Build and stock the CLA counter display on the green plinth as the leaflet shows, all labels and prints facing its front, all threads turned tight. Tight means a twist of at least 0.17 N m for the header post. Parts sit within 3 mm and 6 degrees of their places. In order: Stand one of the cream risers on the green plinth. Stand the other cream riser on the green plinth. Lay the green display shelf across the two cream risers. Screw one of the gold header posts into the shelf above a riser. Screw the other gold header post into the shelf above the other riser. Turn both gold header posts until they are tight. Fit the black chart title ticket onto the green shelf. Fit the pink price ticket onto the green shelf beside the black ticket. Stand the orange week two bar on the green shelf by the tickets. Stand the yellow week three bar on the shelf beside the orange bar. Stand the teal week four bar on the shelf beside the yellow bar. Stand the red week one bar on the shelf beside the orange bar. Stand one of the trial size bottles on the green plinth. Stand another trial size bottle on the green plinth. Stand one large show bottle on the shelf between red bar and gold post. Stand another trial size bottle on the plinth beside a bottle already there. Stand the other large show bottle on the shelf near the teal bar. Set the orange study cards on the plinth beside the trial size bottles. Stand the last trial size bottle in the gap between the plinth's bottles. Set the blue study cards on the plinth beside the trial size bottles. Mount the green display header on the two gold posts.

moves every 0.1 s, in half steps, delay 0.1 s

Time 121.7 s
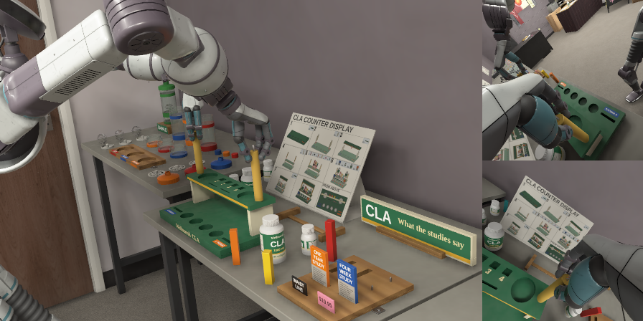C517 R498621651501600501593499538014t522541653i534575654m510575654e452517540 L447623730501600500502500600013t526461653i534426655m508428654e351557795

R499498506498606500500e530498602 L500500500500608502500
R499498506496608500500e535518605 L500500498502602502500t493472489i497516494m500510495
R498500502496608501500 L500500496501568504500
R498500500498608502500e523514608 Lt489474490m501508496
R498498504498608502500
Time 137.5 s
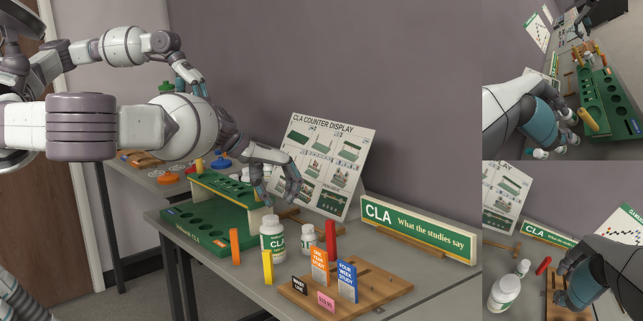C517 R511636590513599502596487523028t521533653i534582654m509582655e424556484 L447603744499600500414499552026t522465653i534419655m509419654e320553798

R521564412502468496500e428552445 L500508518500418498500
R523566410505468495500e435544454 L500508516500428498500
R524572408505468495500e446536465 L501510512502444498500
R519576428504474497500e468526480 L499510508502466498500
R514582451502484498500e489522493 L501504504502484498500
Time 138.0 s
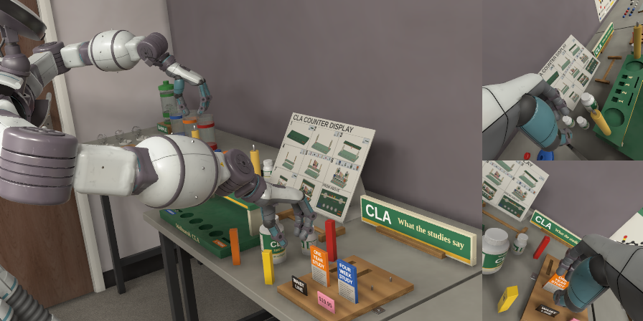C517 R516654568516599507586483548028t521533653i534582654m509582655e410566474 L446605748499600499400499499026t522465653i534419655m509419654e317554798

R507582475502492498500e511518507
R503572490
R502544500
R498520502500500500500
R500502500
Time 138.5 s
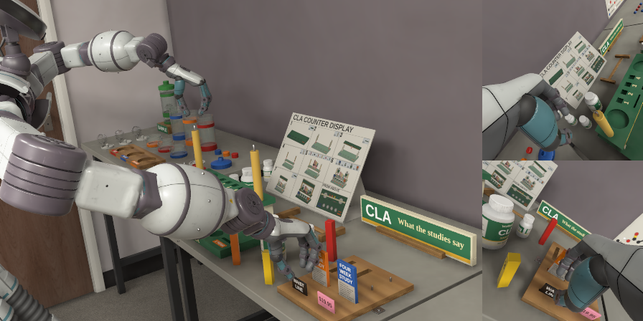C517 R517669565516598509584482551028t521533653i534582654m509582655e413569476 L447606748500600500400500497026t522465653i534419655m509419654e317554798

hold
hold
hold
hold
R502502498 L500502498
hold
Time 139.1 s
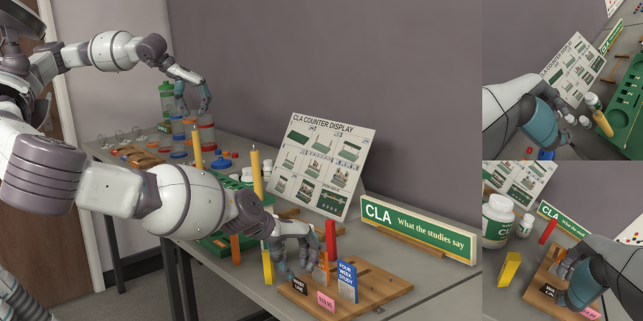C517 R517669565516598509584482551028t521533653i534582654m509582655e413569476 L447606748500600500400500497026t522465653i534419655m509419654e317554798

R502500498
hold
hold
R500502500t501501500i500499500m500498500
R500506500t501504500i500496500m500495500
R500520500m500495500
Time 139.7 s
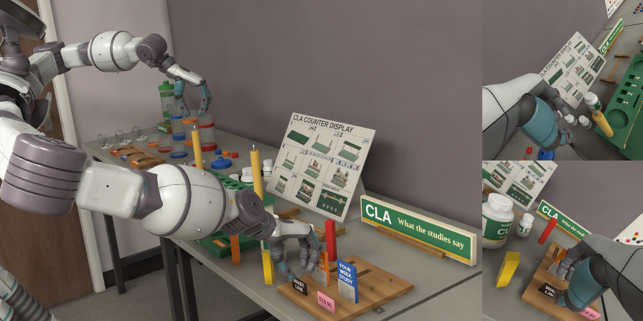C517 R518669565516598509584482551027t521534653i534582654m509581655e413569476 L446606748500600500400500497026t522465653i534419655m509419654e317554798

R500534500t500504500i500496500m500496500
R500540500t500504500i500497500
R498534502t500505499m500497499
R498520502t500499500m501500500
R500506500500500500500t500501500m500499500
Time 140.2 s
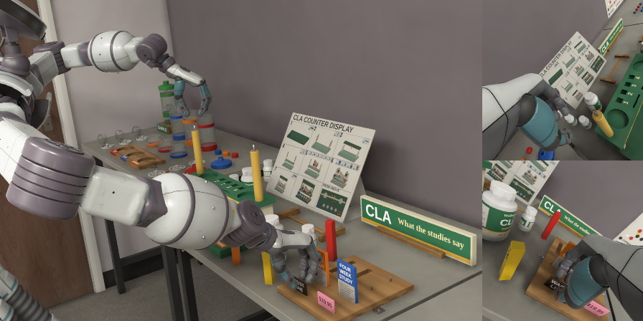C517 R518677565516598509584482551014t522541653i534576654m509575654e415572477 L447606748500600500400500497026t522465653i534419655m509419654e317554798

Rt500507498i499496499m500497499
Rt500499500i500499500m500501500
Rt500498501m500499501
Rt500500502i500498501m500496501
Rt500503501i500496501
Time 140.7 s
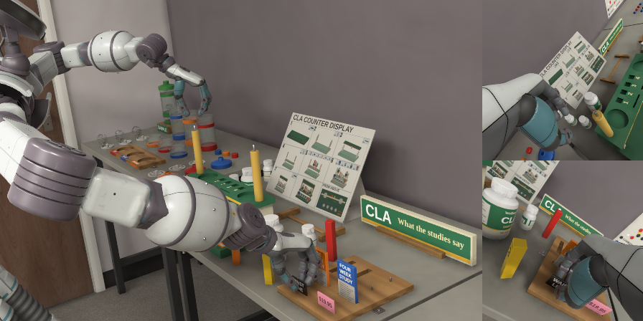C517 R518677565516598509584482551013t522541653i534574655m509573655e415572477 L447606748500600500400500497026t522465653i534419655m509419654e317554798

Rt500505500i500495500m500494500
Rt500506500i500494500m500494500
Rt500505500i500494500
R500496500t500501499i500498499m500498499
R500474500t500505498i499498499m500497498
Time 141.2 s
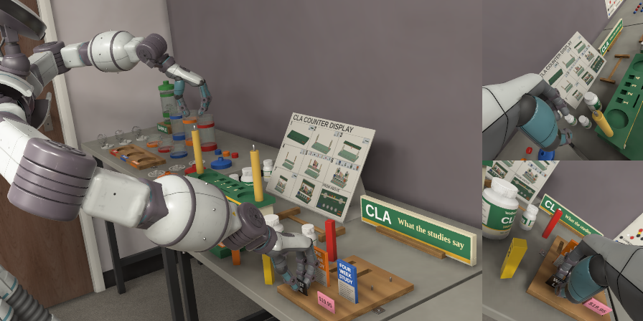C517 R518677565516598509584482551001t522546654i534568655m509567656e415572477 L446606748500600500400500497026t522465653i534419655m509419654e317554798

R500446502t501510496i499497498m499495497
R497416512t501513496i499496498m499495497
R487402525
R481396540i499495498m500494497e487476492
R477398556
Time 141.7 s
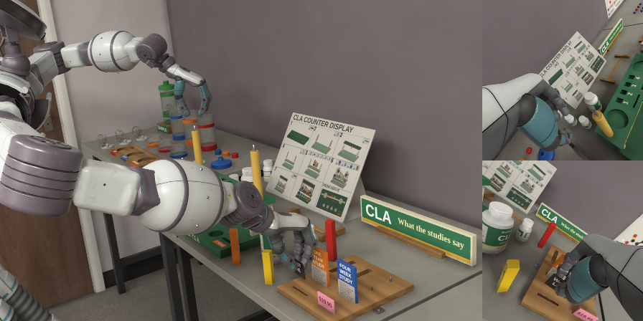C517 R516659568516598509584482551000t522547653i533568654m509566654e410567474 L446606748500600500400500497026t522465653i534419655m509419654e317554798

R473406567500500502500
R469414575
R466420580
R463424584e532476522
R461430588498500502500e541468527
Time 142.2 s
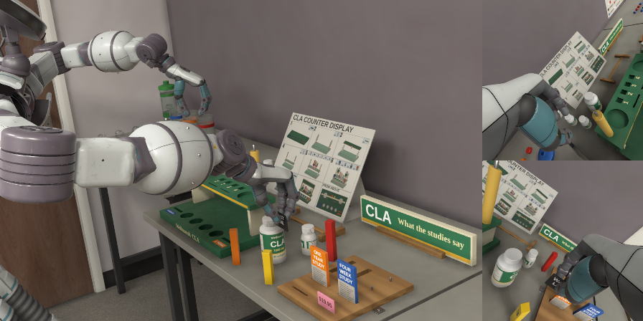C517 R508636586515598509584482551000t522547653i533568654m510566654e414563476 L447606748500600500400500497026t522465653i534419655m509419654e317554798

R460432592
R458442596
R460440598500498502500
R458448598e560460554
R457452600e563458562
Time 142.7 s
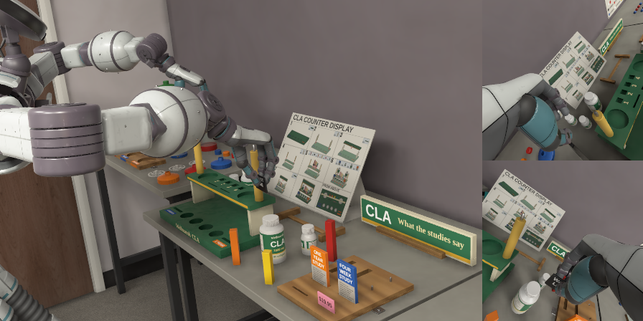C517 R498620610514599508584484552000t522547653i533568654m510566654e427554487 L447606748500600500400500497026t522465653i534419655m509419654e317554799

R455456603e564456568
R455462603500500502500e565460575
R455464605e566458585
R455470605e565462593
R452476607e562462598
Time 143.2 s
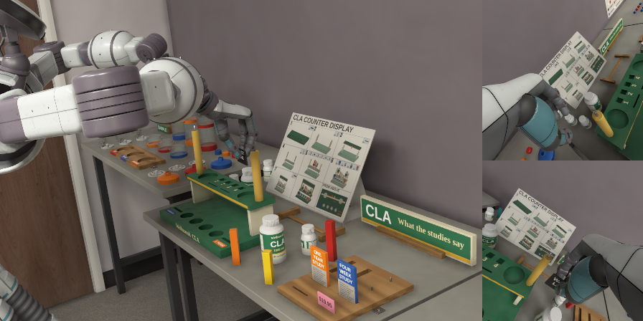C517 R487610637513599507584485551000t522547653i533568654m510566654e444544507 L446606748499600500400499497026t522465653i534419655m509419654e317554798

R452484607e559466606
R452492609500500502500e558472616
R452498609e553478622
R454506609e549482623
R452524607e543496626
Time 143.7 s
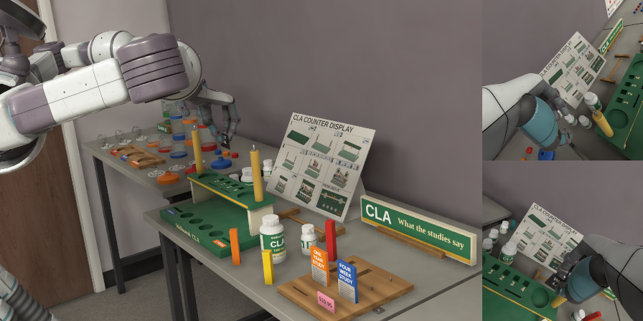C517 R473607668512599507585486551000t522547653i533568654m510566654e458537536 L447606748499600500400499497026t522465653i534419655m509419654e317554798

R455538601500498500500e539508622
R458552596e533520621 Le500498500
R464574582e529536610 L500502500
R471580569500500500500
R478606548
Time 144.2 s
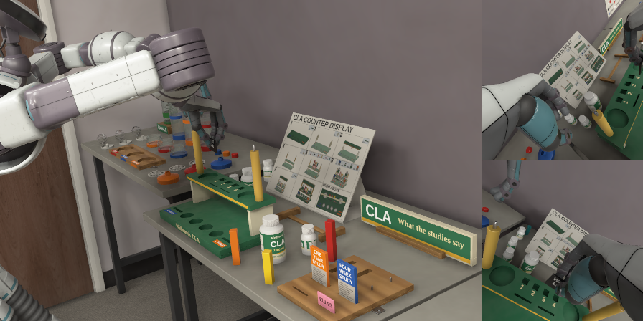C517 R464619689512599506584486552000t522547653i533568654m510566654e467542565 L447606748500600500400500497026t522465653i534419655m509419654e317554798

R486604533e515568554
R492590517e510556533
R497568506e506544517
R498540500e503528504
hold
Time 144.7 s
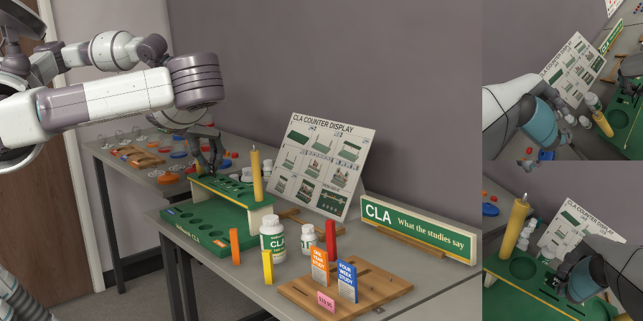C517 R462642695512599506584487552000t522547653i533568654m510566654e469556574 L447606748500600500400500497026t522465653i534419655m509419654e317554798

hold
hold
R500510500500492500500
R502520500498486502500
R502522498498488502500
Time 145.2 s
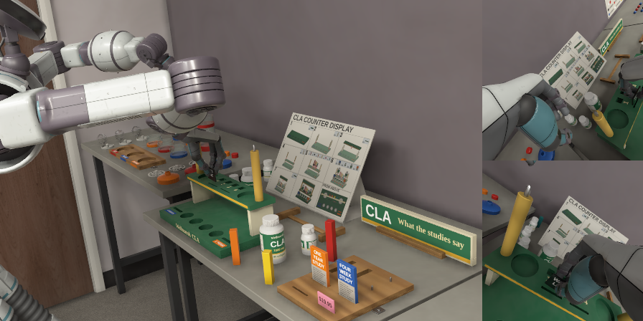C517 R461644695512599506583487555000t522547653i533568654m510566654e469557573 L447606748500600500400500497026t522465653i534419655m509419654e317554798

R502514498
R498510500
R498510500
R498508500
hold
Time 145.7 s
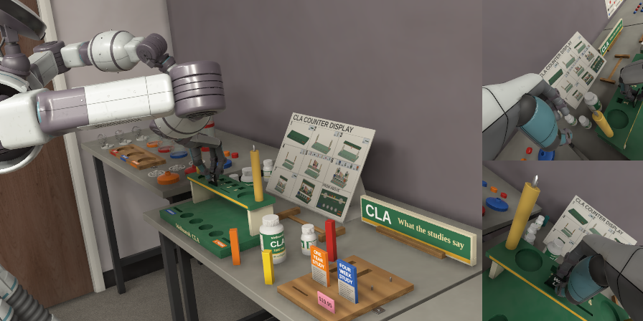C517 R462647695511599506580488558000t522547653i533568654m510566654e469558572 L447606748500600500400500497026t522465653i534419655m509419654e317554798

hold
hold
R500496500
R500486500e498482504
R500478500
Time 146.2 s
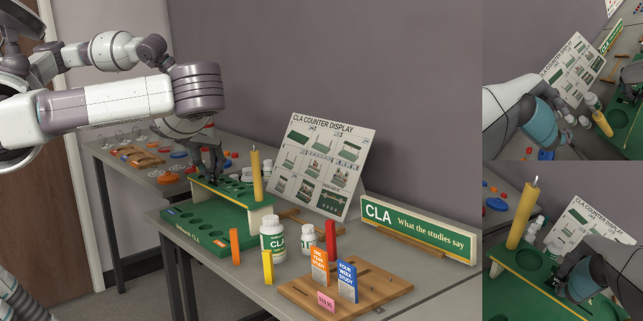C517 R462646695511599506581488558000t522547653i533568654m510566654e469557572 L447606748500600500400500497026t522465653i534419655m509419654e317554798

R500476500
R500486500
hold
hold
Ri500496499
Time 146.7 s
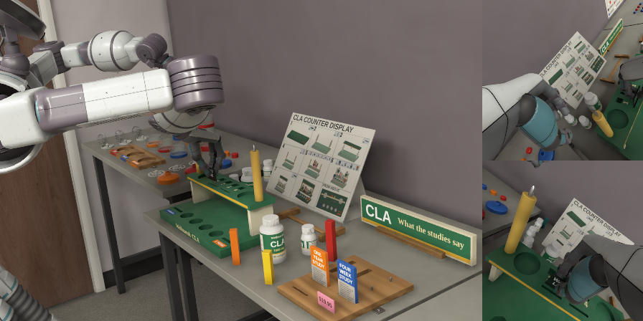C517 R462643695511599506581488558000t522547653i533568654m510566654e469555572 L447606748500600500400500497026t522465653i534419655m509419654e317554798

R500502500
R500510500496502501500
R502520502
R502520502496500501500
R502514500
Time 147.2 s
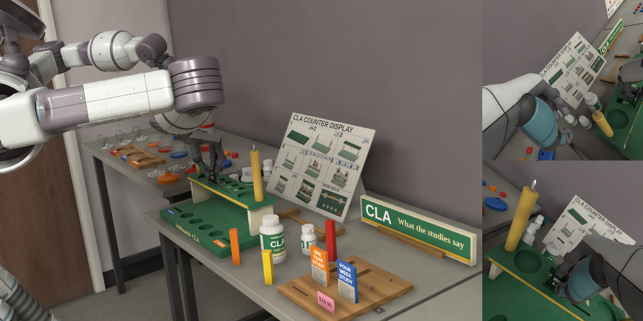C517 R462646695510599503581490558000t522547653i534568655m510566654e469556574 L447606748500600500400500497026t522465653i534419655m509419654e317554798

R500510500
R500512500
hold
hold
hold
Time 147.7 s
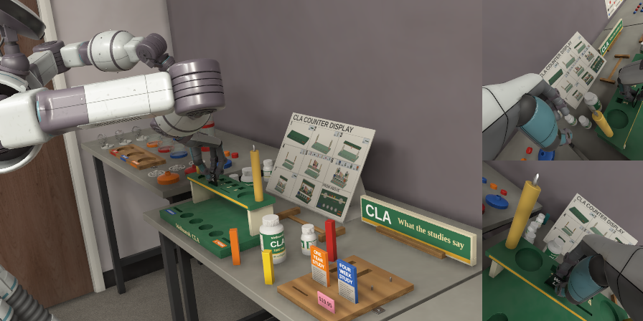C517 R462647696510599503581490558000t522547653i534568655m510566654e469557574 L446606748500600500400500497026t522465653i534419655m509419654e317554798

R500498500
R500486498e498484502
R500478500
R500476500
R498486500
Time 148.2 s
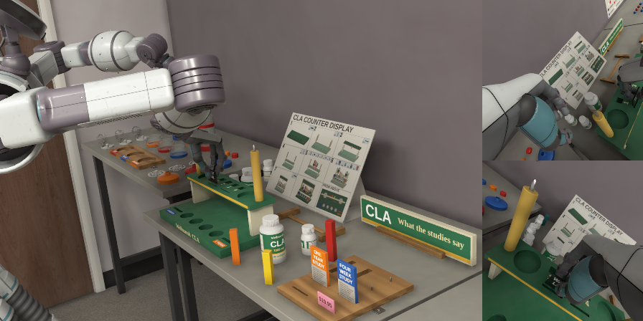C517 R462643696510599503581490558000t522547653i534568655m510566654e469554574 L447606748500600500400500497026t522465653i534419655m509419654e317554798

hold
hold
hold
R500512500
R500520498
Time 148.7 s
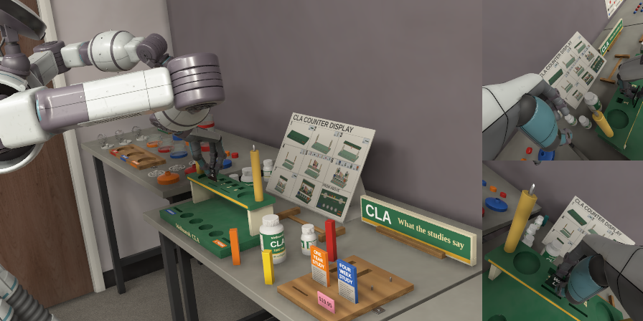C517 R462643696510599503581490558000t522547653i534568655m510566654e469554574 L447606748500600500400500497026t522465653i534419655m509419654e317554798

R500522498
R502512500
R502510500
R500512500
hold
